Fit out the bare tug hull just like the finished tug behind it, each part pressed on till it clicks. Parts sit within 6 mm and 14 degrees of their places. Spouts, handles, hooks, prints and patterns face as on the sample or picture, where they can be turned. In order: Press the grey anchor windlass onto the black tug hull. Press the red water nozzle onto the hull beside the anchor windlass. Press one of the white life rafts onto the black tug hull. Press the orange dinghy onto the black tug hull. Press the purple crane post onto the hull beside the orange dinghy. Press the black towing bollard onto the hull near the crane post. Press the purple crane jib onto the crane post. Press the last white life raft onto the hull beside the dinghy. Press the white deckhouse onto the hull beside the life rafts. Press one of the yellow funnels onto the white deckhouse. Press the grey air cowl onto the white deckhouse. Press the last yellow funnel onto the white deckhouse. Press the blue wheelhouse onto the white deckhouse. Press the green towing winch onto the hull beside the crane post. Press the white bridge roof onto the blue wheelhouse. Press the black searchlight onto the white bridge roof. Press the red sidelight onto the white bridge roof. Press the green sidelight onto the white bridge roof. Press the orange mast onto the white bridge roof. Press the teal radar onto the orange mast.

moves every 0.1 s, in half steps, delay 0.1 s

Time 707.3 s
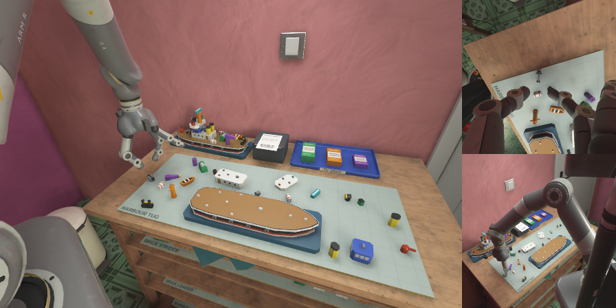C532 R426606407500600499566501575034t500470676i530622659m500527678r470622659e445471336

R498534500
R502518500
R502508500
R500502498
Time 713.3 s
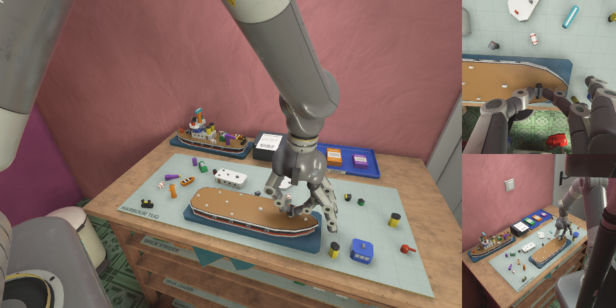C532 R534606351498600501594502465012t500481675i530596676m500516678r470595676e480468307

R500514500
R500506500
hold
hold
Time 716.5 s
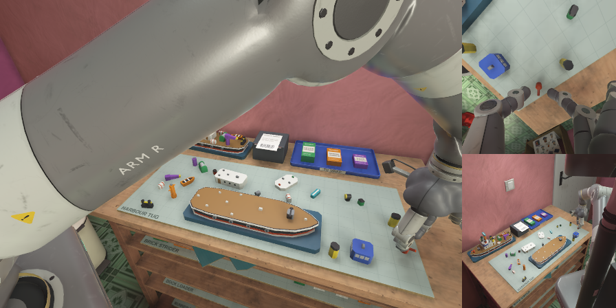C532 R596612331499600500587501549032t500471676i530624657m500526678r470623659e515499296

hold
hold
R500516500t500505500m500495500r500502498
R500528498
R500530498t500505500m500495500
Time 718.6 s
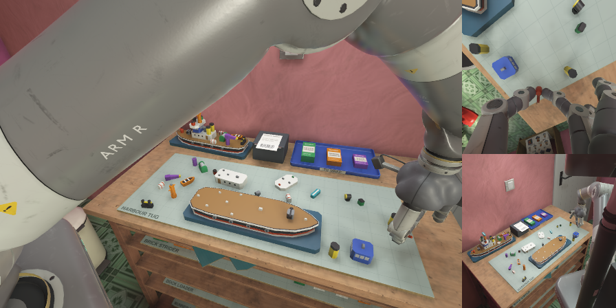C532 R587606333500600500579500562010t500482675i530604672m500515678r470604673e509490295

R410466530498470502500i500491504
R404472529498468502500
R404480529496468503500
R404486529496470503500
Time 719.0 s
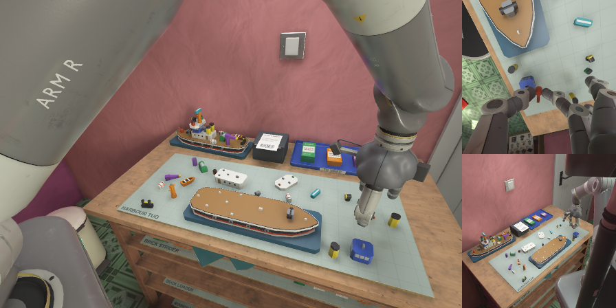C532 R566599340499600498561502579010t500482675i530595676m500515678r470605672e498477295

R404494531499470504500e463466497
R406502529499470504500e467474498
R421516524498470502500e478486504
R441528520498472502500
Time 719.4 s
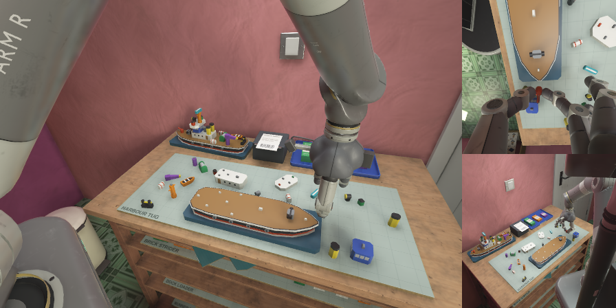C532 R546600346499600497541503591010t500482675i530595676m500515678r470605672e490471295

R469530508498484502500
R492526502
R500518500
hold
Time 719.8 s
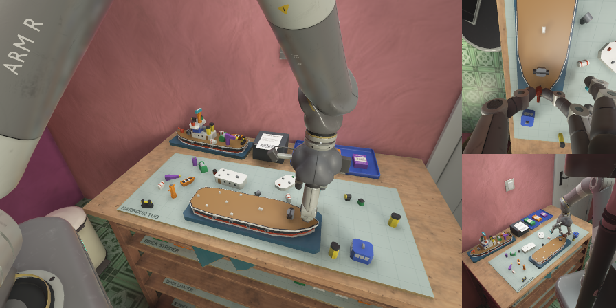C532 R543606347498600496534504594010t500482675i530595676m500515678r470605672e492472297

R500502500
hold
R500502500
hold
R500500500
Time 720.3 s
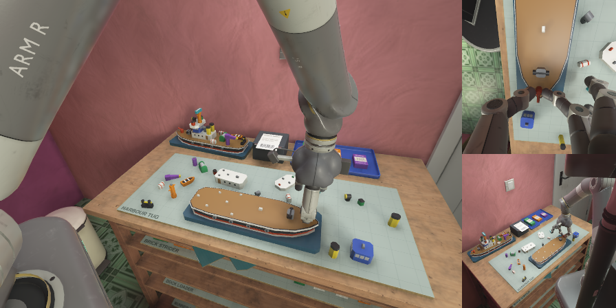C532 R542606347498600496535504594010t500482675i530595676m500515678r470605672e492472297

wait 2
R500502502
R501502504
R502504502
R500508500
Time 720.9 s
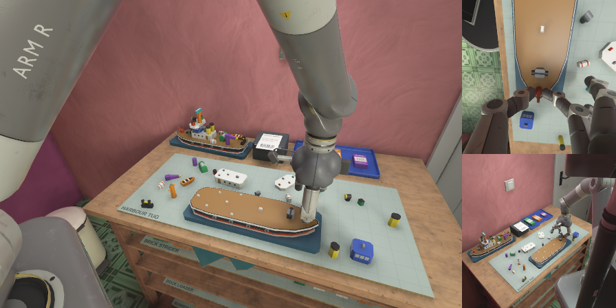C532 R543607348498600496535504594010t500482675i530595676m500515678r470605672e492473297

R500512500
R500514500
R500510500
hold
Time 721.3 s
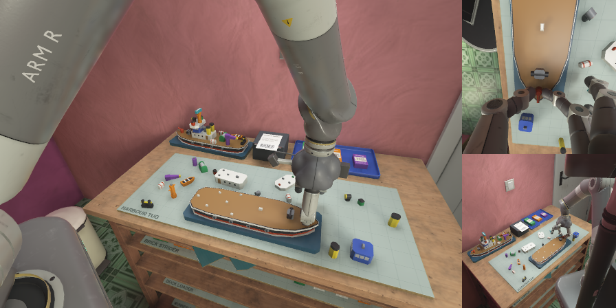C532 R543609348498600496535504594009t500482675i530595676m500515678r470605672e493474298

hold
R500508500t500515494i500504498m500479491r500505496
R500514500t500525488i500506498m500464481r500506496
R500518500t500530484i500503499m500457474r500505497
R500522500i500499501r500504498
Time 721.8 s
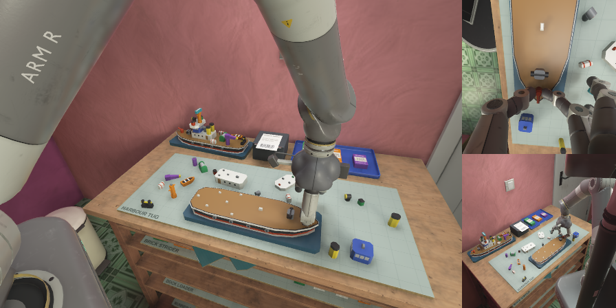C532 R543609348498600496535504594008t500483675i530600674m500514677r470608671e494474298

R500524500i500496502m500457473r500501499
R500526500
Rt500529485i500497501
hold
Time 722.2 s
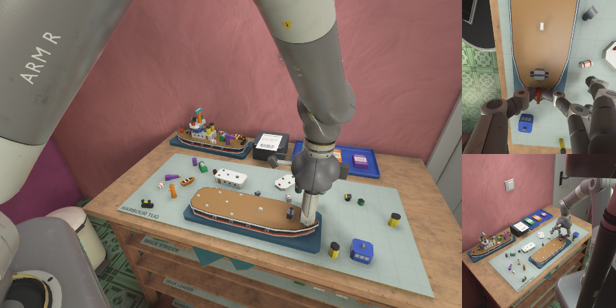C532 R543610348498600496535504594007t500483674i530595676m500513676r470604673e494474298

hold
R500512498t500515494m500477490r500502499
R500500498t500501500i500501500m500499500r500501500
R500498500t500499500m500501500
R500498500t500498500m500502500
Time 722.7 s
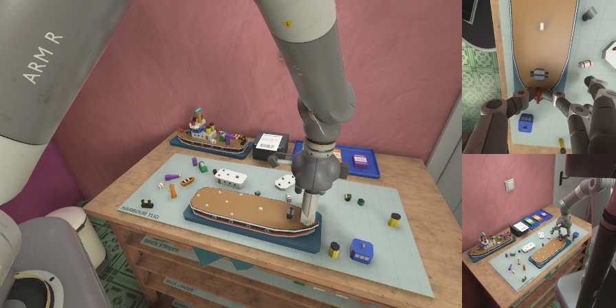C532 R543609348498600496535504594010t500481675i530595676m500515677r470604673e493474298

R500498500t500497499m500502499r500499501
Rt500494500i500508496m500506500r500506496
Rt500493500i500517491m500508501r500513491
Rt500496501i500520488r500511492
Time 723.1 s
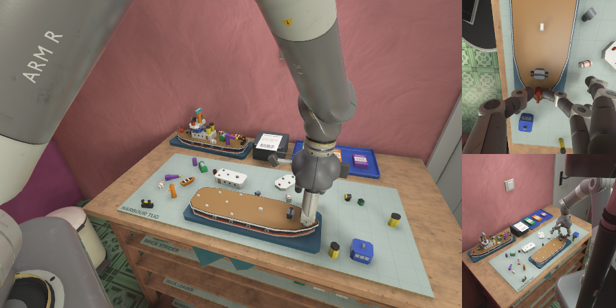C532 R543609348498600496535504594019t500477675i530600674m500519677r470607671e493474298

R500496500t500498501i500518487r500510492
R498482498504500497500i500510492r500508493
R497470496507500497500i500508493r500508493
R499478496r500506495
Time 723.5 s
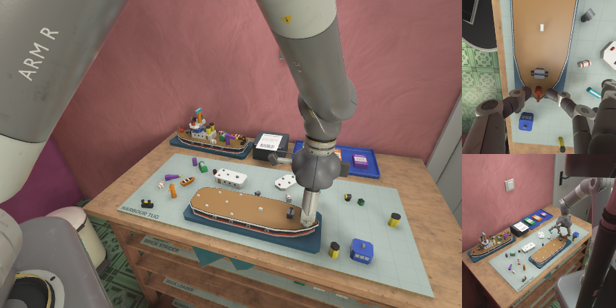C532 R543606348499600498535502594027t500473676i530620661m500524677r470620661e491471296

R500494498502500500500
hold
Ri500501499
Rt500504500m500497501
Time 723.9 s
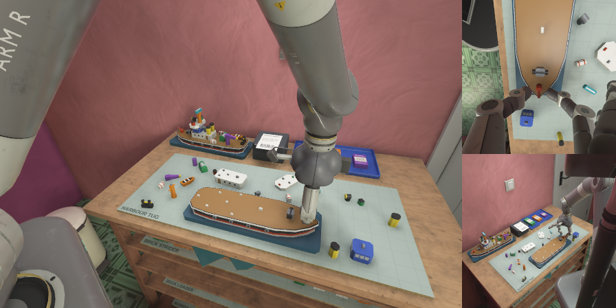C532 R542604348500600500535500594027t500473676i530624657m500524677r470625657e490470295

Rt500505500m500496501
Rt500505500m500496500
Rt500505500m500494500
Rt500505500m500494500
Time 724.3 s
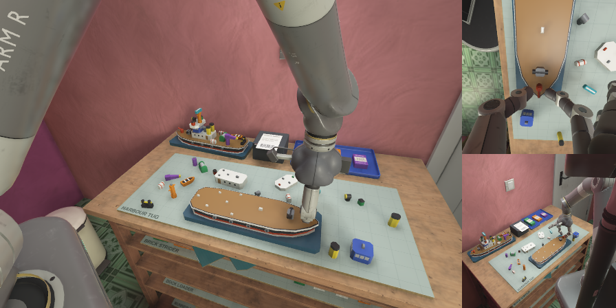C532 R542604348500600500535500594019t500478676i530625657m500521678r470625657e490470295

Rt500505500m500495500
Rt500505500m500494500
Rt500505500m500494500
Rt500505500m500494500
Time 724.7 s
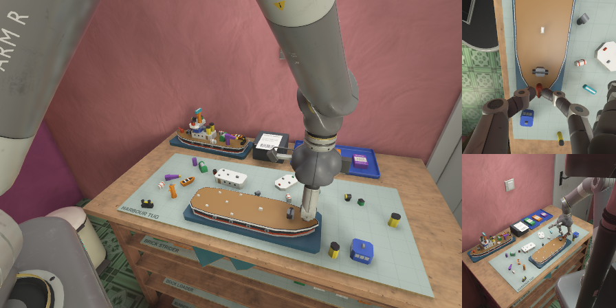C532 R543604348500600500535500594006t500484676i530625657m500514678r470625657e490470295

Rt500505500m500494500
Rt500505500
R500502500t500503499i500499501m500494498
R500506500t500513494i500495504m500479489r500496503
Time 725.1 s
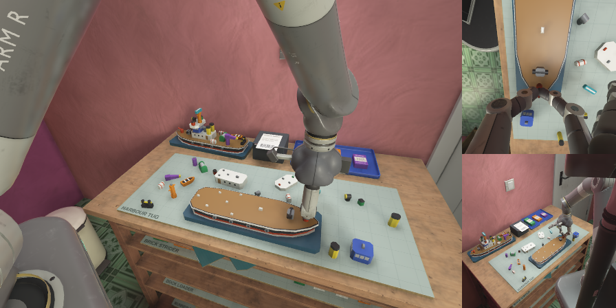C532 R543604348500600500535500594000t500488676i530625657m500509679r470625657e490470295

R500508500t500509496i500493506m500485493r500493506
R500508500t500503499i500492506m500494498r500493506
R500514498t500502499i500492506m500495498r500492506
R499520496t500504498i500493505m500492496r500493505
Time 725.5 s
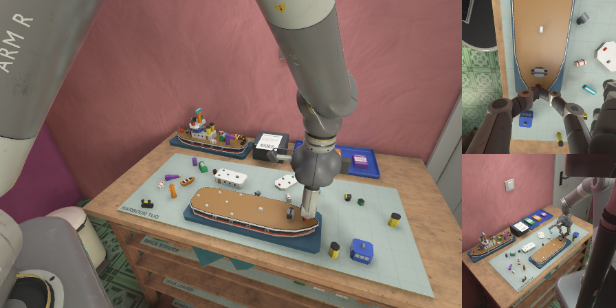C532 R543605348500600500535500594000t500489676i530617663m500508678r470618663e491471295

R499524496t500505498i500497503m500491496r500497502
R499530496i500501500m500491497
Ri500503498r500502498
R498528498r500503498
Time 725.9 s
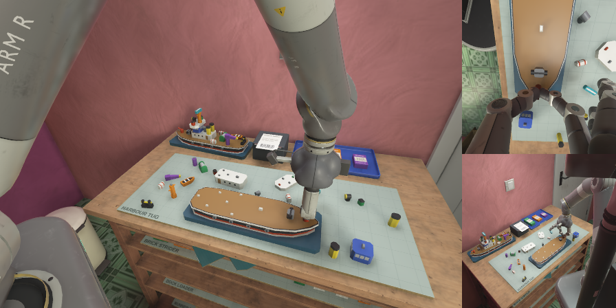C532 R543606348500600500535500594000t500490674i530614666m500508678r470613666e491471296

hold
Ri500502498r500502499
R499524496r500501499
R499506496t500501500i500503497m500494498r500502498
R499488496t500497501i500506495m500501500r500506495
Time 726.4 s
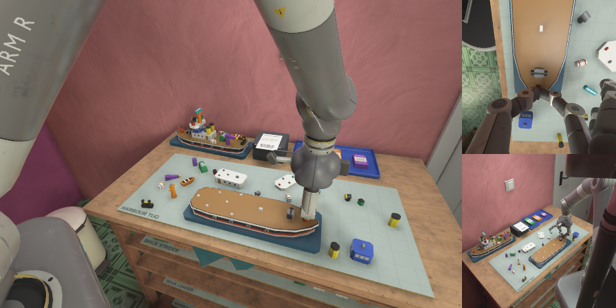C532 R543606348500600500535500594000t500490674i530617663m500509678r470617663e491471296

R500488498t500494501i500507494m500505500r500507494
R498492498m500505500r500506495
Ri500503497
Ri500502499
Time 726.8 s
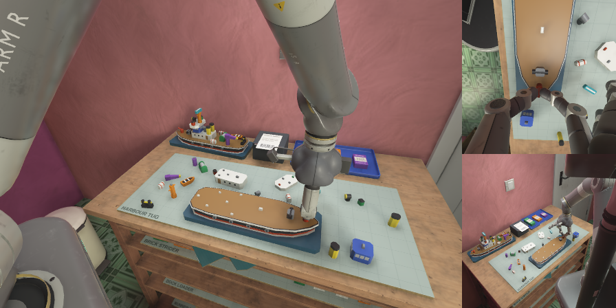C532 R542604348500600500535500594004t500485676i530623658m500513678r470624657e490470295

R500498502500498500500t500496500m500504500
R501488506502490500500t500488500m500512500
R499480515502482500500t500487500m500513500
R495480536502476500500m500509500
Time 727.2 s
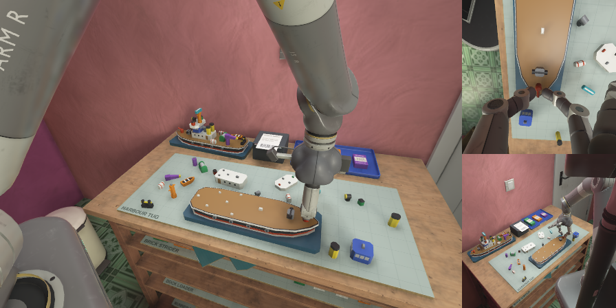C532 R543603349500600500530500595019t500478676i530625657m500520678r470625657e489470294

R489488559502474500500t500495500
R489500569502472500500
R489508569502472500500
R489518569502474500500
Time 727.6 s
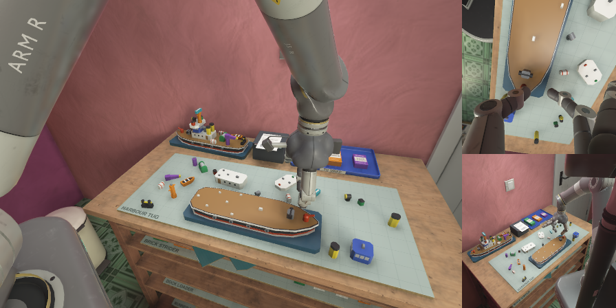C532 R541601361500600502509498600032t500471676i530625657m500526678r470625657e492473300

R490526565502474500500
R492540554504474499500
R494548542504476499500
R496544521502484500500
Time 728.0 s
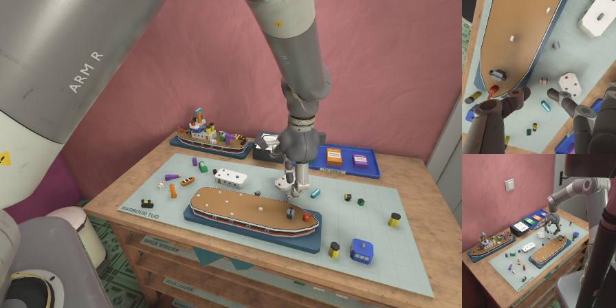C532 R539608375499600503490497599032t500471676i530625657m500526678r470625657e497481307

R499532506
R500518498
R502508500
R500504500
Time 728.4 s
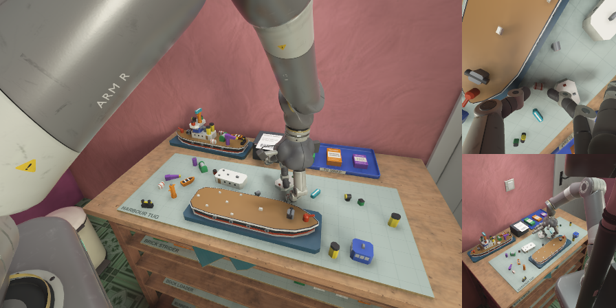C532 R539614376499600504485496599032t500471676i530625657m500526678r470625657e499484308

hold
hold
hold
R500502500
R500506500500502500500
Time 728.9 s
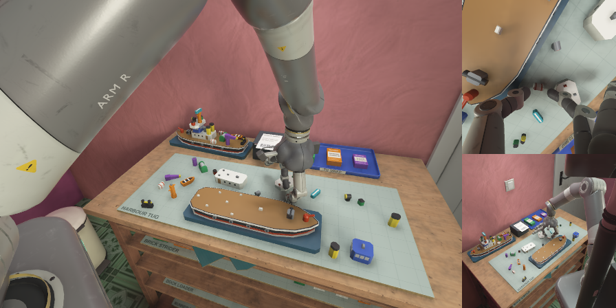C532 R539615377499600504485496599032t500471676i530625657m500526678r470625657e499484308

R500512500
R498516500
R498516500
R500512500
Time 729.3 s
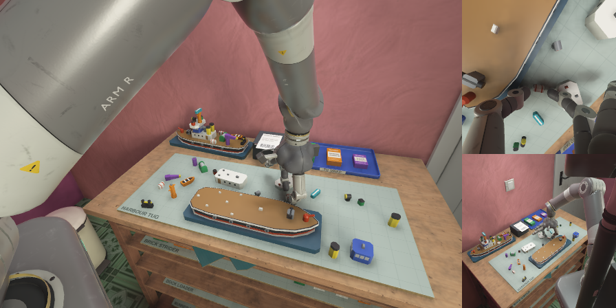C532 R538617377499600504486496599032t500471676i530625657m500526678r470625657e499485309

R500506500
hold
hold
hold
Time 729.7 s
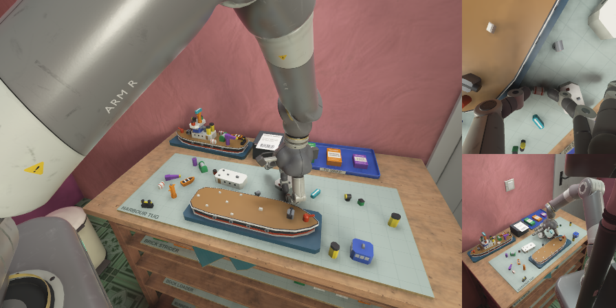C532 R538619377499600504486496599032t500471676i530625657m500526678r470625657e500486310

Rt500505500m500495500
hold
Rt500505500m500495500
Rt500505500m500495500
Rt500505500m500495500
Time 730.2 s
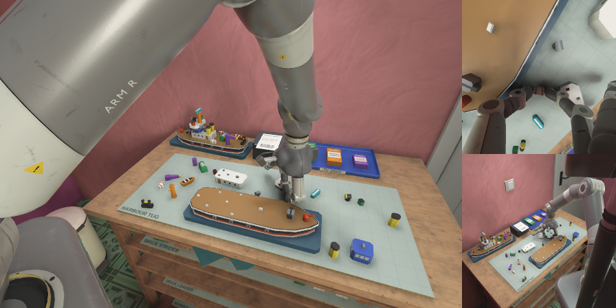C532 R538619377499600504486496599022t500476676i530625657m500521678r470625657e500485310

Rt500501500m500499500
Rt500503499i500498501m500494498r500497502
Rt500505498i500495505m500490496r500493506
Rt500507497i500493506m500488495r500493506
Ri500492506r500492506
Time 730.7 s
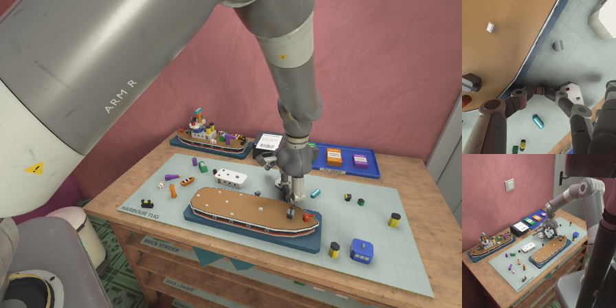C532 R538619377499600504486496599019t500477676i530621660m500520678r470620660e500485310

Rt500508497i500492506m500488496r500492506
Ri500492506r500492506
Ri500492505r500492505
Ri500492505r500492505
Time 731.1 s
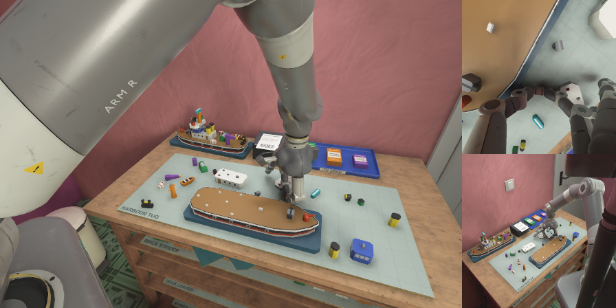C532 R538619377499600504486496599018t500478675i530612667m500519678r470611668e500486310

Ri500492505r500492505
R500492498500496500500i500492505r500492505
R500480498500486500500i500493504r500492504
R491466498502474500500
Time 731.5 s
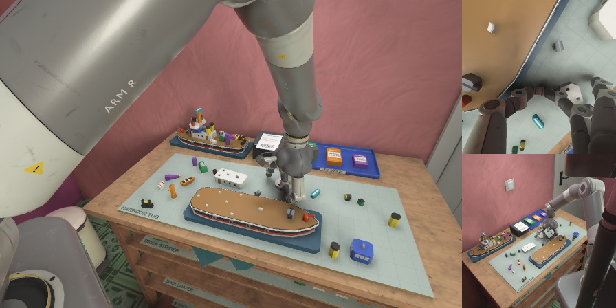C532 R538617376499600504483496598018t500478675i530602674m500519678r470601674e499484309

R477454498502460502500e494476469
R464450495500452502500i500498501r500497501e492474467
R456456494500450500500
R448464494500450500500
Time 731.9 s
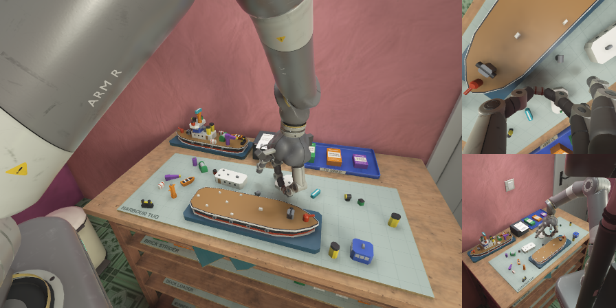C532 R533607376498600505453495588018t500478675i530598675m500519678r470595676e497478302

R444470495500450502500
R442476493500450502500
R440480493500450502500
R438484494500450502500
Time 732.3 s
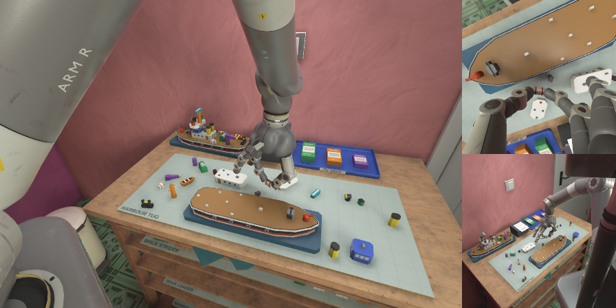C532 R520601374496600504423494563018t500478675i530598676m500519678r470595676e492473298

R438490494500450502500
R441502491498454502500
R446516492498464502500
R460524495500476502500
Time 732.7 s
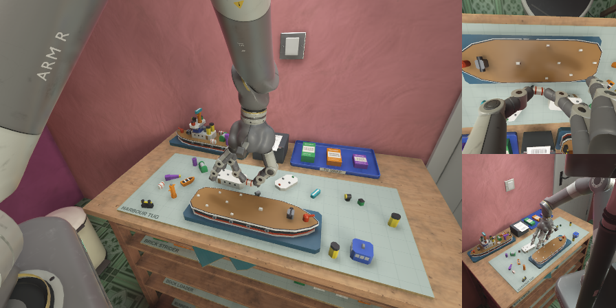C532 R506600373494600502405494532018t500478675i530598676m500519678r470595676e490471296

R482526500
R498522500
R502514500
R500506500500500500500
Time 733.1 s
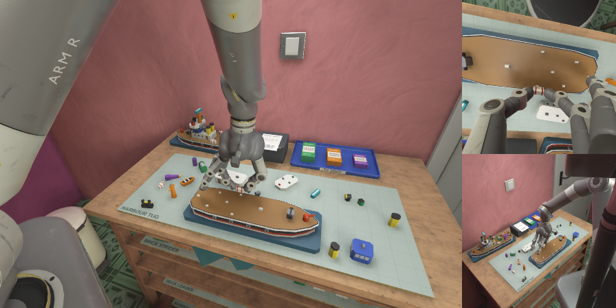C532 R503606373493600502403493525018t500478675i530598676m500519678r470595676e492473298

hold
hold
hold
R502502498
R502508498
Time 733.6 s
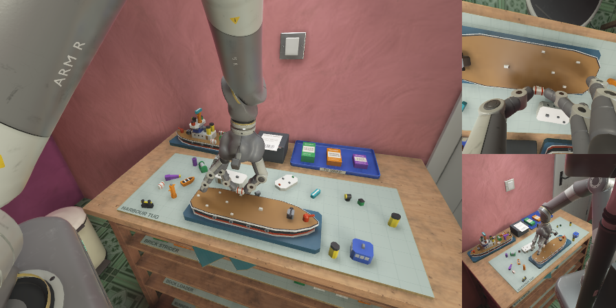C532 R503606373493600502403493525018t500478675i530598676m500519678r470595676e492473298

R502516498
R500518500
R500512500
hold
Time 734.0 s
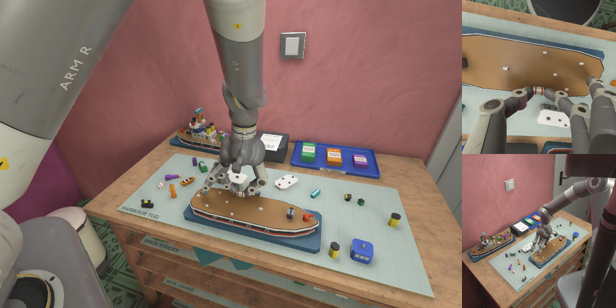C532 R503609372494600502403493525018t500478675i530598676m500520678r470595676e493474299

hold
R500502500t500504499m500494498
R500498500t500499500m500499500
Rt500498500m500501500
Rt500497500m500502500
Rt500496500m500504500
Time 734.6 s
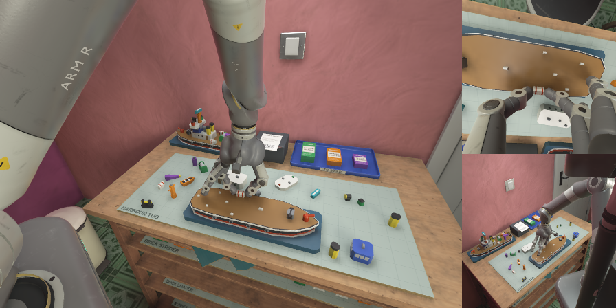C532 R503609372494600502403493525022t500476675i530598676m500522678r470595676e493474299

Rt500494500i500508496m500506500r500509496
Rt500496500i500516491r500517491
Ri500519487r500517490
R500496500t500497501i500515489m500503500r500516489
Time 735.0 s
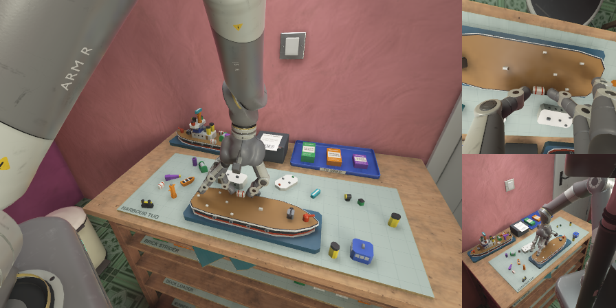C532 R503609372493600502403493525032t500471675i530613667m500527678r470609669e493474299

R500484500i500509493r500514490
R491470504500504500500t500498500i500508493r500511492
R467462519500514498500i500505496r500506495
R442466536498526498500i500505496
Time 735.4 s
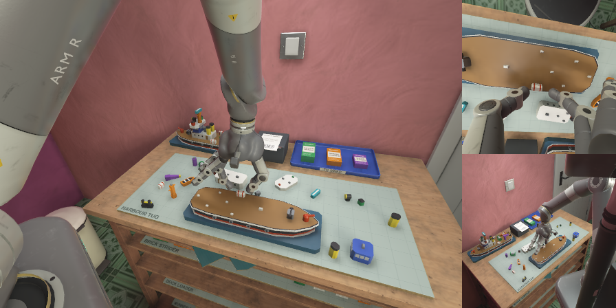C532 R500603374494600502405494529037t500469676i530621660m500529678r470623658e489471298

R424478547497530496500r500502498
R419490553499530496500
R417500553500530498500i500502498
R415506553498530498500i500502498e472506552
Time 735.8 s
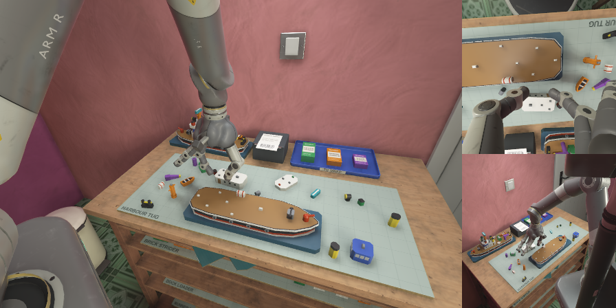C532 R483600386497600502414496551037t500469676i530623659m500529678r470622659e480468308

R415512553498530498500e472512556
R417518553500530498500e469516559
R420530550500530498500i500503497
R433540544500528498500
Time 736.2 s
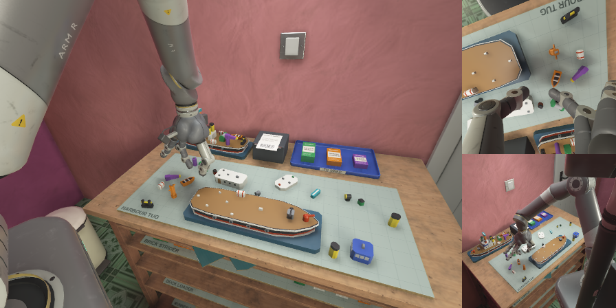C532 R464605398499600501428499570037t500469676i530623659m500529678r470622659e473472322

R458550526500522498500
R482548512500514498500
R496532503500506500500
R500514500
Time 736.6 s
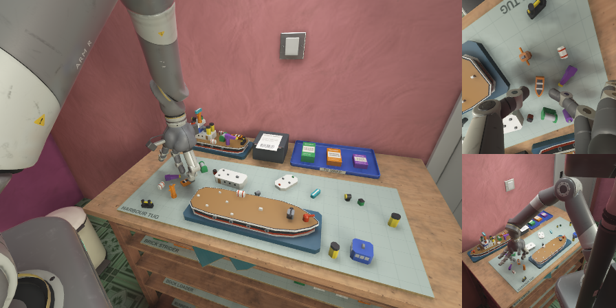C532 R458614402500600499437501578037t500469676i530622659m500529678r470622659e471477331

R502506498
hold
hold
R500500500
hold
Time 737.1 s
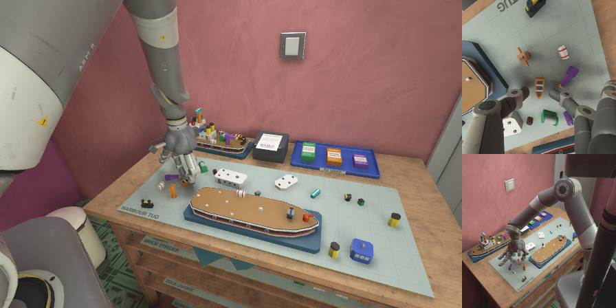C532 R459615401500600500437500578037t500469676i530622659m500529678r470622659e471478331

hold
R500508500t500505500i500502498m500494500r500502498
R500516500
R500516500m500494500
R500510500t500505500m500494499
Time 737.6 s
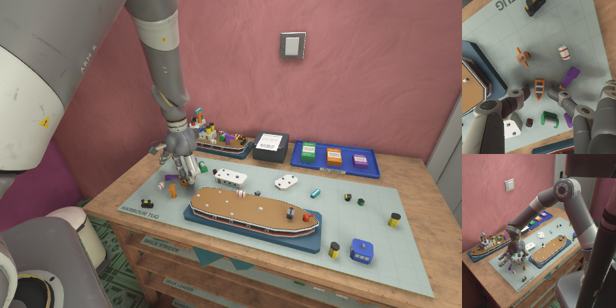C532 R459617401500600500437500578028t500473676i530622660m500524678r470622660e472479333

R500506500m500494500
Rt500504500m500495500
R498502500t500504500m500495500
Rt500504500m500494500
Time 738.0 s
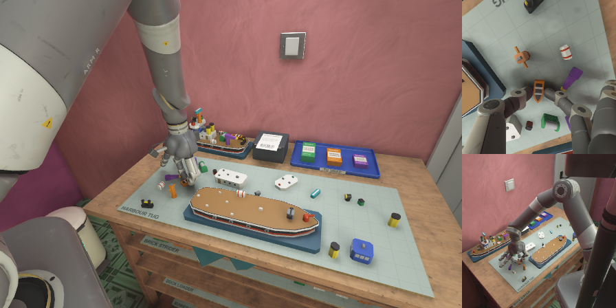C532 R459619402500600500437500578018t500477676i530621660m500519678r470622660e472479333

Rt500501500m500497499
Rt500504499i500501499m500493497r500501499
Rt500507497i500496503m500489495r500496503
Ri500493506m500489495r500493506
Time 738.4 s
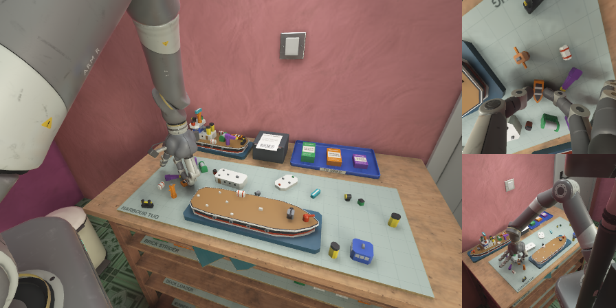C532 R458619402500600500437500578016t500478676i530620661m500517678r470621661e472479333

R500498500500502500500t500508497i500493506m500488496r500492506
R502486498500510500500i500495504r500494504
R503472493500520500500i500495503
R512452477500532500500i500497502r500494503
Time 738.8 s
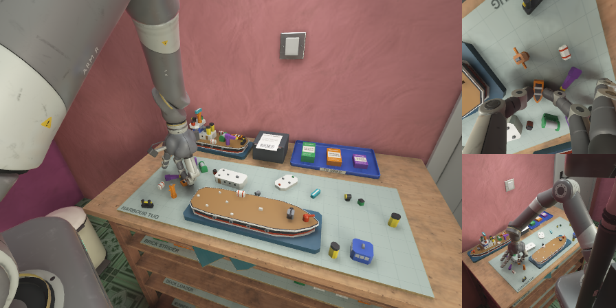C532 R459617401500600500442500581015t500478676i530611668m500516678r470610669e471477331

R525438459498544498500i500497502r500494504
R536440442498552498500i500495503r500493504
R539452429498554500500i500497502r500494504
R544464422496554501500
